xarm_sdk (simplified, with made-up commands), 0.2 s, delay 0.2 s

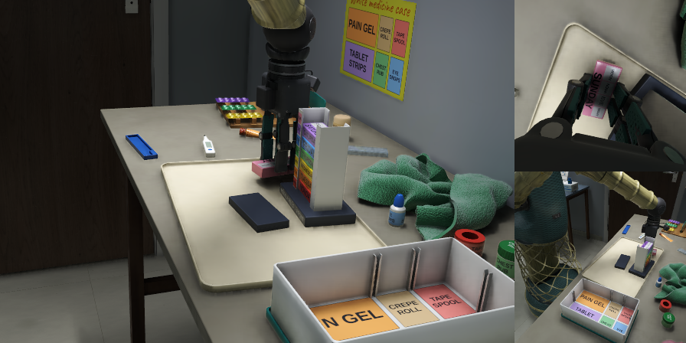R 747 186 48, 0 0 -100, 36 -93 0, 39. Camera 555 -831 419, 14 92 -36, 99 -13 5
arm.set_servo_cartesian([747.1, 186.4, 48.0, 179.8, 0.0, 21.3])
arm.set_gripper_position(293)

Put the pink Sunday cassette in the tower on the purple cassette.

arm.set_servo_cartesian([739.6, 174.1, 132.9, 179.9, 0.1, 41.2])
arm.set_gripper_position(279)
